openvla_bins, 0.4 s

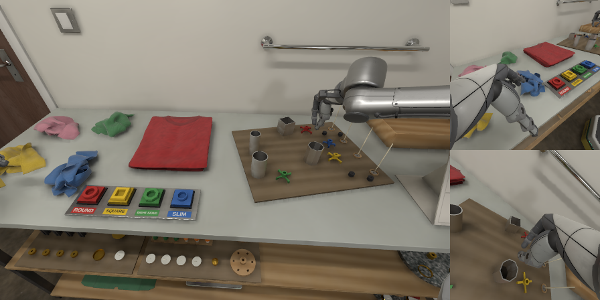R 308 -89 706, 0 74 67, -2 -67 74, 1, tips 17 38 133, 17 63 134, 7 47 79, -11 43 70. L -624 70 521, 48 76 45, -30 62 -73, 104, tips 9 10 133, 25 -112 135, 7 -113 135, -11 -113 131. Base. Head -15 40. Camera 536, 0 -77 -64

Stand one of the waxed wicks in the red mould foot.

198 103 150 130 126 127 17 128 128 128 127 130 128 128 128 129 129 128 128 128 128 128 128 128 128 255 128 128 128 128 128 128 128 128 128 128 128 128 128 128 128 128 128
